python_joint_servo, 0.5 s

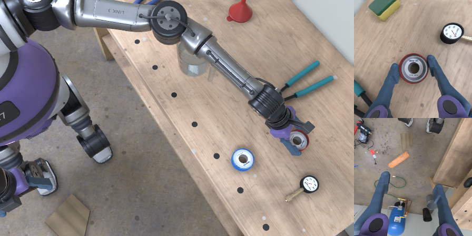R joints 98 11 -80 90 -82 101 -99, 445 4 183, 0 0 -100, 0 100 0, 100. L joints 88 54 -109 39 84 -39 32, 662 708 35, 52 40 -75, 60 -80 -1, 64. Torso joints 220. Camera 743 234 984, -32 20 -93, 53 85 0
right.servo_j([1.709, 0.186, -1.395, 1.566, -1.433, 1.771, -1.735])
right.gripper.move(0.100)
left.servo_j([1.532, 0.941, -1.894, 0.675, 1.466, -0.683, 0.558])
left.gripper.move(0.064)
torso.move(0.220)

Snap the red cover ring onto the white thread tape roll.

right.servo_j([1.709, 0.184, -1.396, 1.564, -1.433, 1.771, -1.736])
left.servo_j([1.490, 0.914, -1.876, 0.622, 1.491, -0.660, 0.529])
left.gripper.move(0.054)
